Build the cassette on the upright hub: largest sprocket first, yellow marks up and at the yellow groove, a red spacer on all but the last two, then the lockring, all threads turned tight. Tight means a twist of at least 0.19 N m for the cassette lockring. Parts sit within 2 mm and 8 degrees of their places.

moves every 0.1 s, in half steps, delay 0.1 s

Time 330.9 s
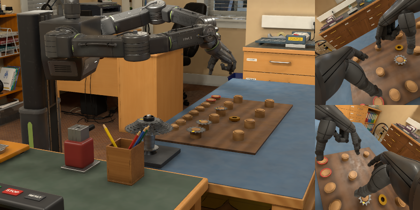C515 R565598740490594532598503522048t512498605i512580605m505537562r492534555l482532550e487563679 L566598762485596475408495538081t512510603i520414605m505410605r492466555l482467550e496546837

B499506537
B499504528
B500503519
B500502510
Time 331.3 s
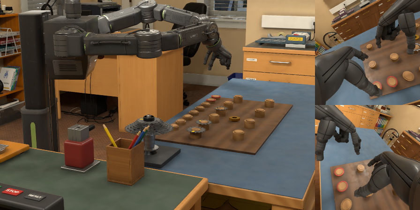C515 R565598758487594531595503531048t512498605i512580605m505537562r492534555l482532550e492563687 L565598781488596474404495529081t512510603i520413605m505410605r492466555l482467550e489546845

hold
hold
hold
hold
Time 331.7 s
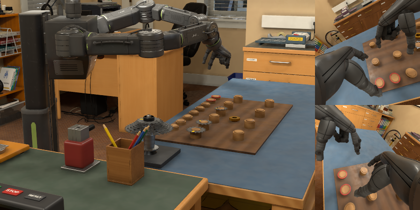C515 R565598762486594530594503533048t512498605i512580605m505537562r492534555l482532550e494563689 L564598784488596474404495527081t512510603i520413605m505410605r492466555l482467550e487546847

hold
hold
hold
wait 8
R485488479 L492522485507508496500t500495502i500502501m500502500
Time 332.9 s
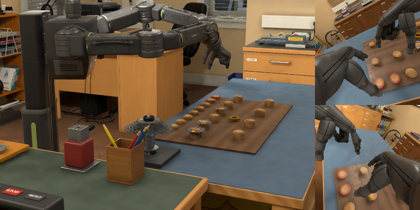C515 R565598762486594530594503533048t512498605i512580605m505537562r492534555l482532550e494563689 L564598784488596474404495527081t512510603i520412605m505410605r492466555l482467550e487546847

R472474459499498498500 L487546472512516493500t500486502i500507501m500507500
R456460434 L482570458519522491500t500483501i500512500m500512500
R444450418499498498500 L479582449522526487500i500510500m500512500
R437444406499498498500 L477588446523528485500t500498499i500508499m500511500e524520459
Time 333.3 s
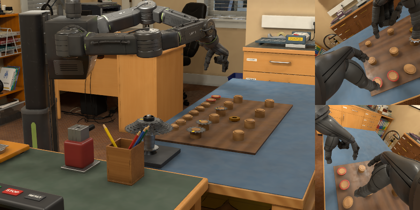C515 R560593754488595530594502533048t512498605i512580605m505537562r492534555l482532550e490561679 L563608779490598483407497536059t512494604i520424606m505421605r492466555l482467550e490549844

R433440403497496497500 L477592448523530484500t500499500m500505500e525520453
R435440405497496497500 L478586452521528485500t500498500i500499500m500501500
R441446413 L480580459518524486500t500498500i500501500m500502500
R449454428498496499500e457482438 L484568469513518489500
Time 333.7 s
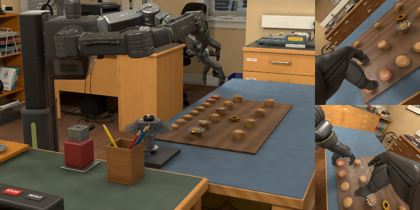C515 R552585741489595529594500534048t512498605i512580605m505537562r492534555l482532550e485559667 L560620772496600495413499549055t512493604i520426605m505426605r492466555l482467550e492551839

R458462443498498499500 L489556480508512492500
R471476461498498499500 L492536490
hold
hold
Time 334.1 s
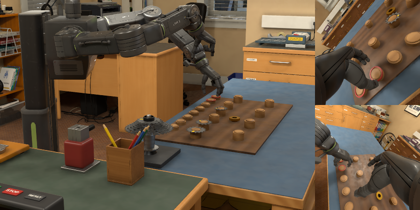C515 R546580732490596528594500535048t512498605i512580605m505537562r492534555l482532550e478556658 L559629769500600500416500554052t512493604i519428605m505428605r492466555l482467550e495554835

hold
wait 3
R498498501
R497498503 L497500503
hold
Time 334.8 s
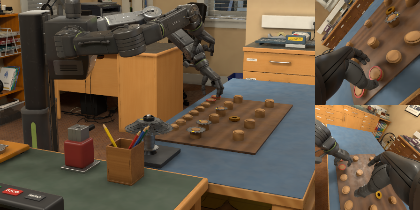C515 R545580731489596528593500536048t512498605i512580605m505537562r492534555l482532550e477556657 L559629769500600500416500554052t512493604i519428605m505428605r492466555l482467550e495555835

hold
hold
hold
L498512499
L498524499
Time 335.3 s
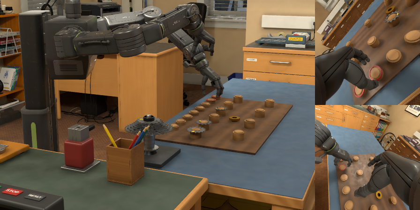C515 R545580731490596528593500536048t512498605i512580605m505537562r492534555l482532550e477556657 L559630769500600500416500554052t512493604i519428605m505428605r492466555l482467550e495555835

L498532499
L498530501
hold
L496510501
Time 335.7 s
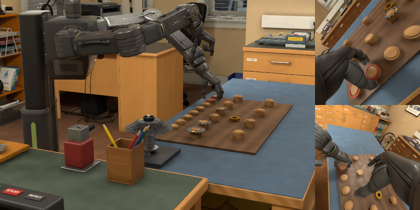C515 R545580731489596528593500536048t512498605i512580605m505537562r492534555l482532550e477556657 L559635769500600500416500554052t512493604i519428605m505428605r492466555l482467550e495558834

hold
hold
hold
Lt500497500i500503500m500503500
Lt500494500i500505500m500505500
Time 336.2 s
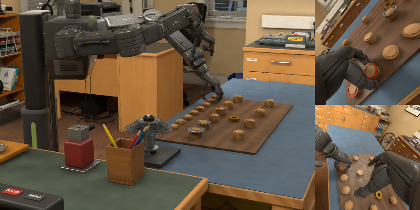C515 R545580731489596528593500536048t512498605i512580605m505537562r492534555l482532550e477556657 L559635769500600500416500554052t512493604i519428605m505428605r492466555l482467550e495558834

Li500505500m500505500
Lt500495500i500505500m500505500
Lt500496500i500505500m500505500
Lt500496500i500505500m500504500
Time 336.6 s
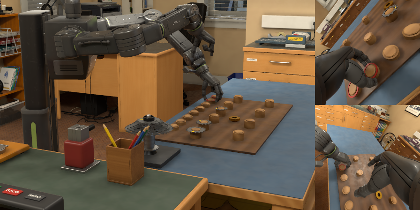C515 R545580731489596528593500536048t512498605i512580605m505537562r492534555l482532550e477556657 L559635769500600500416500554040t512487604i519434605m505434605r492466555l482467550e495558834

Lt500499500i501500500m500501500
Li500499500m500499500r500500499l500500499
hold
Lt500498500i500501500m500501500
Lt500499500
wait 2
L498494499
L498490499
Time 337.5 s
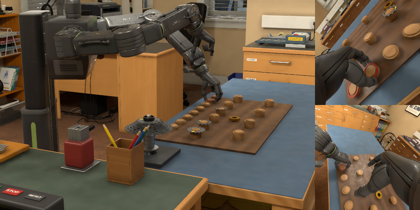C515 R545580731489596528593500536048t512498605i512580605m505537562r492534555l482532550e477556657 L559635769500600500416500554038t512486604i520435605m505436606r492466554l482467549e495558834

L498478501
L498464501
L497442503e495468505
L496422507500502500500e488456513
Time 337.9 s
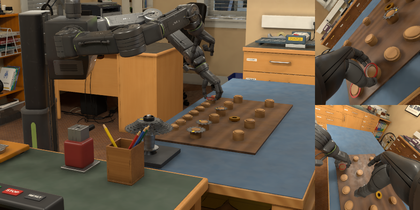C515 R545580731489596528593500536048t512498605i512580605m505537562r492534555l482532550e477556657 L559631769500600500416500554038t512486604i520435605m505436606r492466554l482467549e495555835

L494400509
L493384511t501498500
L493380511
L493384511
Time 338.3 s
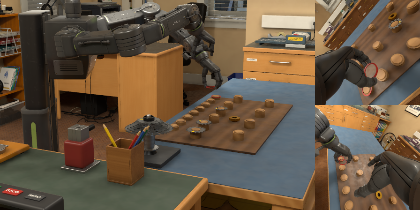C515 R545580731489596528593500536048t512498605i512580605m505537562r492534555l482532550e477556657 L559618770500600500416500555038t512486604i520435605m505436606r492466554l482467549e493549837

L493398511e482460512
L494416509t500499500e486466506
L495444505500502500500
hold
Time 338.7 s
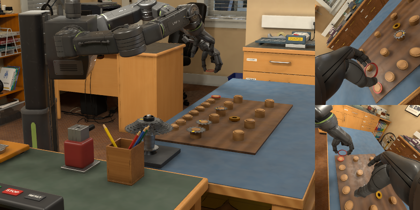C515 R545580731489596528593500536048t512498605i512580605m505537562r492534555l482532550e477556657 L558602772500600500417500555038t513486604i520435605m505436606r492466554l482467549e490542840

hold
hold
Lt499498500
L498498501
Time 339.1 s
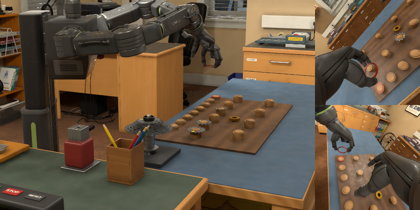C515 R545580731489596528593500536048t512498605i512580605m505537562r492534555l482532550e477556657 L558598772500600500417500556038t513486605i520435605m505436606r492466554l482467549e489541841

hold
B500500496
B501500488
Lt501499500 B503500480
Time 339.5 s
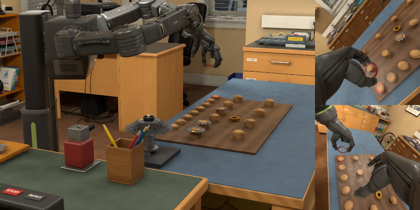C515 R545580730490596528594500535048t512498605i512580605m505537562r492534555l482532550e476556656 L558598771500600500417500557038t512486605i520435605m505436606r492466554l482467549e490541839

B504501472
B504501463
B505501455
Lt500498500 B506500449
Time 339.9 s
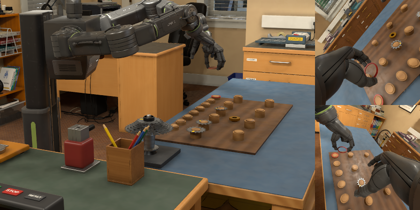C515 R543580717492596528597500526048t512498605i512580605m505537562r492534555l482532550e466556649 L560598756500600500423500564038t513486605i520435605m505436606r492466554l482467549e500541830

B507500443
B508501437
B508501432
B509501427
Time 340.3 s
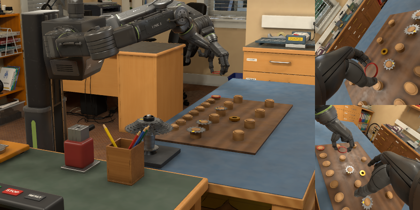C515 R538580696497596529599500510048t512498605i512580605m505537562r492534555l482532550e453556641 L560598732500600500434500575038t513486605i520435605m505436606r492466554l482467549e511541816

B509501424
B509501421
B510500419
B510500418
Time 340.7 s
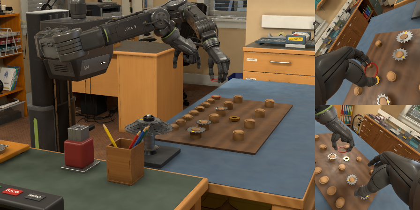C515 R524580667504596529599500487048t512498605i512580605m505537562r492534555l482532550e429556633 L554598697500600500453500588038t513486605i520435605m505436606r492466554l482467549e525541790

B510501418
B510501419
B509501421
B509501424
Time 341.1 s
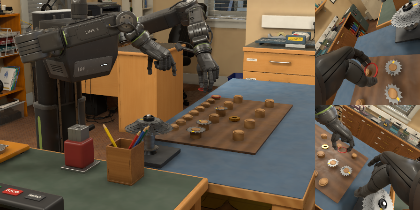C515 R498580636512596527592500460048t512498605i512580605m505537562r492534555l482532550e394556631 L536598657500600500479500598038t513486605i520435605m505436606r492466554l482467549e534541750

B509501427
B508500431
B507500436
B507501442
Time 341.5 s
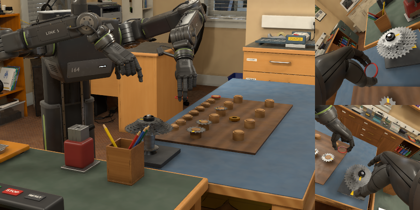C515 R473580619517596524581500441048t512498605i512580605m505537562r492534555l482532550e371556636 L514598630500600500501500600038t513486605i520435605m505436606r492466554l482467549e533541723

Lt499499500 B506501448
B505501455
B505501463
B504500471
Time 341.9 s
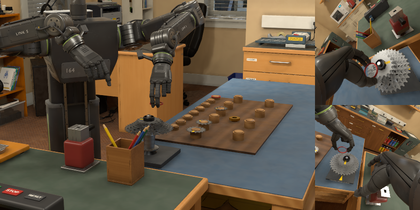C515 R455580611521596521572500431048t512498605i512580605m505537562r492534555l482532550e359556640 L497598617500600500515500599038t512486605i520435605m505436606r492466554l482467549e530541708

B502500479
B501500487
Lt501498500
hold
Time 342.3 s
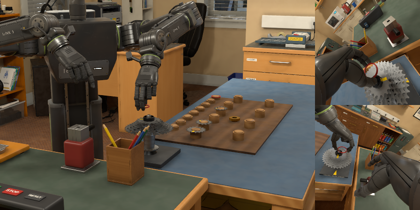C515 R445580607522596520567500426048t512498605i512580605m505537562r492534555l482532550e352556644 L488598610500600500522500598038t512486605i520435605m505436606r492466554l482467549e527541700

hold
hold
hold
L501498504
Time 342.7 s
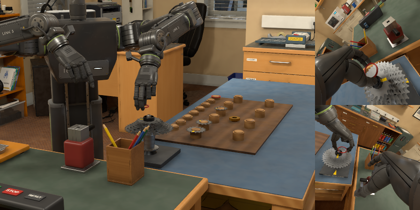C515 R446580607522596520567500426048t512498605i512580605m505537562r492534555l482532550e352556644 L489598610500600500522500598038t513486605i520435605m505436606r492466554l482467549e527541700

L512498509500498500500
L524502517500494500500
L528514518
L526528518500494500500
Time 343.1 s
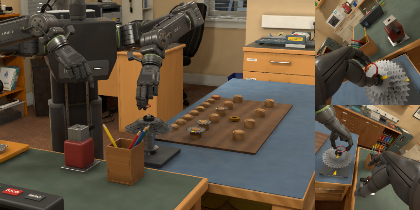C515 R446580607522596520567500426048t512498605i512580605m505537562r492534555l482532550e352556644 L491599612500600500520500598038t513486605i520435605m505436606r492466554l482467549e529541702

L518536511
L508536508
L501524504
hold
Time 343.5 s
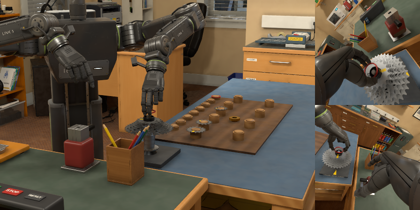C515 R446580607522596520567500426048t512498605i512580605m505537562r492534555l482532550e352556644 L493604613500600500518500598038t513486605i520435605m505436606r492466554l482467549e531543702

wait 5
L499500502
hold
hold
L499502502
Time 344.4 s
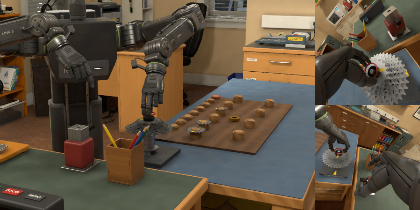C515 R446580607522596520567500426048t512498605i512580605m505537562r492534555l482532550e352556644 L493605613500600500518500598038t513486605i520435605m505436606r492466554l482467549e531543702

L499504502
L499506502
L499508502
L499510502
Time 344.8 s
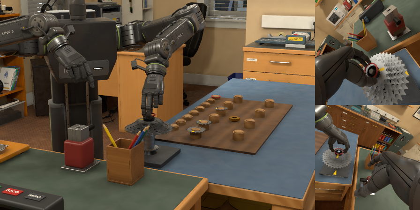C515 R446580607522596520567500426048t512498605i512580605m505537562r492534555l482532550e352556644 L493606613500600500518500598038t513486605i520435605m505436606r492466554l482467549e530544702

L499512502
L499512502
L499512502
L499510504
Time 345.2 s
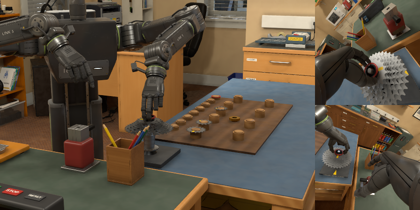C515 R446580607522596520567500426048t512498605i512580605m505537562r492534555l482532550e352556644 L493608613500600500518500598038t513486605i520435605m505436606r492466554l482467549e531545701

hold
Lt500498500i500502500m500502500
hold
hold
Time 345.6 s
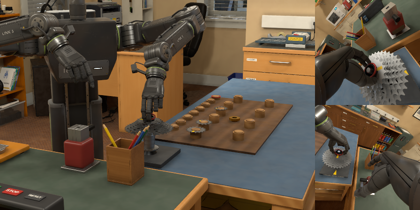C515 R446580607522596520567500426048t512498605i512580605m505537562r492534555l482532550e352556644 L493608613500600500518500598036t513485605i520436605m505436605r492466554l482467549e531545701

L499500502t500499500i500501500m500501500
L499498502t500503500i500497500m500497500
L499484502t500507500i500493500m500493500r500500501l501500501e496492499
L499468502t500508500i500492500m500492500e495482503
L499446504m500494500
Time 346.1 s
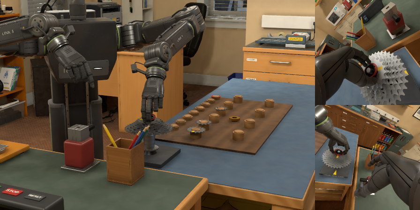C515 R446580607522596520567500426048t512498605i512580605m505537562r492534555l482532550e352556644 L493608613500600500518500598041t513487605i520434605m505434605r492466554l482467549e530545701

L499436504
L499448504
hold
L499486502
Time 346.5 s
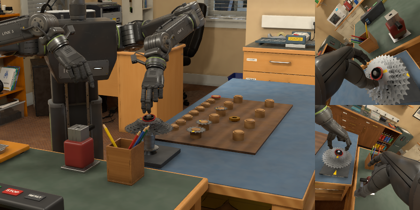C515 R446580608522596520567500426048t512498605i512580605m505537562r492534555l482532550e352556644 L493600613500600500518500598052t513493605i520428605m505429605r492466555l482467550e530541703

hold
hold
hold
L499498502499486498500
L499500502499470496500
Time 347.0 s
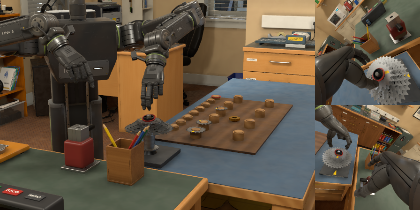C515 R446580607522596520567500426048t512498605i512580605m505537562r492534555l482532550e352556644 L493598613500600500518500598052t513493605i520428605m505428605r492466555l482467550e530540703

L498500501500460494500
L498500501500454494500
L498500501500454494500e462470479
L498500501500452492500
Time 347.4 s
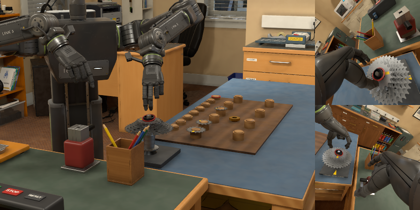C515 R446580607522596520567500426048t512498605i512580605m505537562r492534555l482532550e352556644 L493599613502600500500500600052t513493605i520428605m505428605r492466555l482467550e527537702

L498498499502454492500
L498498499502454492500
L498500499502454492500
L498500501502452492500
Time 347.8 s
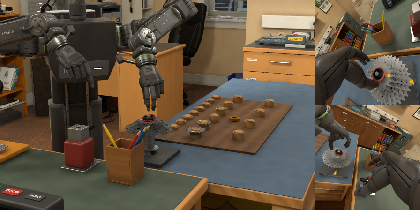C515 R446580607522596520567500426048t512498605i512580605m505537562r492534555l482532550e352556644 L493599613506600503472499596052t513493605i520428605m505428605r492466555l482467550e520532697

L498500501504452495500
L498502501504452495500
L498504501504454495500e451498468
L500504500504454493500
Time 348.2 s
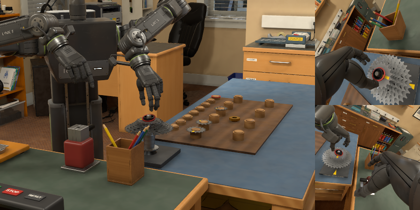C515 R446580607522596520567500426048t512498605i512580605m505537562r492534555l482532550e352556644 L493599613508600506450499587052t513493605i520428605m505428605r492466555l482467550e515532694

L500502500504454493500
L500504500505454495500
L499508502505454495500
L499512502505454495500
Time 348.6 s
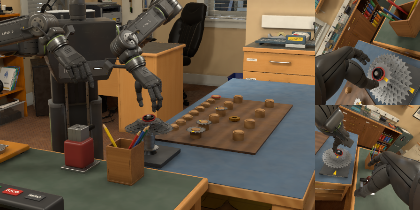C515 R446580607522596520567500426048t512498605i512580605m505537562r492534555l482532550e352556644 L493600612509599510430499571052t513493605i520428605m505428605r492466555l482467550e507532689

L500520500505464497500
L499526502503474497500
L499522502
hold
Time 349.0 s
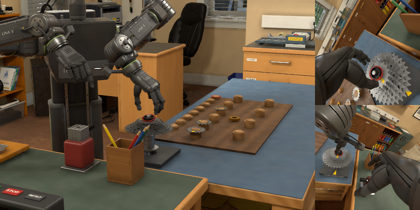C515 R446580607522596520567500426048t512498605i512580605m505537562r492534555l482532550e352556644 L493603612508599515416498555052t513493605i520428605m505428605r492466555l482467550e502536685

L501504504500498500500
hold
hold
hold
L503508503498500501500
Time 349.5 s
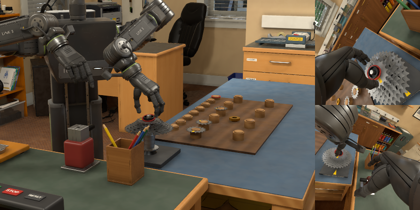C515 R446580607522596520567500426048t512498605i512580605m505537562r492534555l482532550e352556644 L493604612508598516415498552052t513493605i520428605m505428605r492466555l482467550e501537684

L505516505493500504500
L504522507
L504520507493500504500
hold
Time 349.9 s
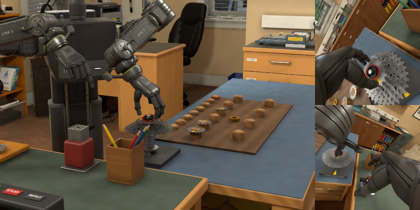C515 R446580607522596520567500426048t512498605i512580605m505537562r492534555l482532550e352556644 L493606612506599513415498552052t513493605i520428605m505428605r492466555l482467550e502537685

L501506504
hold
hold
hold
